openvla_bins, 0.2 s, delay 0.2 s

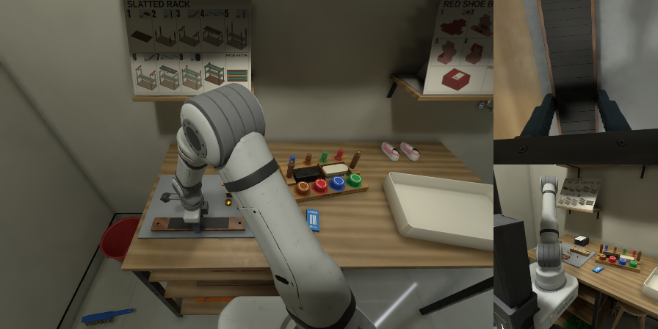R -175 214 787, 0 72 69, -1 -69 72, 51. Base. Head 0 44. Camera 733, 0 -72 -69

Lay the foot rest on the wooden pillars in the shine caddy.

157 107 127 128 126 127 93 128 128 128 128 128
